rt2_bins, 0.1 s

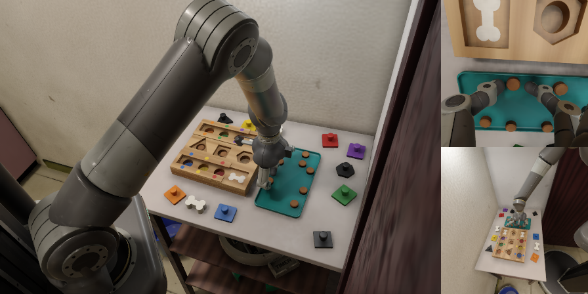R 526 237 28, 0 0 -100, 72 69 0, 33, tips 0 -29 176, 30 125 157, 0 27 178, -30 124 157. Base. Camera 234 -392 914, 16 67 -72, 93 -36 -12

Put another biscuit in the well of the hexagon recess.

0 128 128 127 126 131 128 208 128 131 128 128 128 128 128 125 128 128 128 128 128 128 128
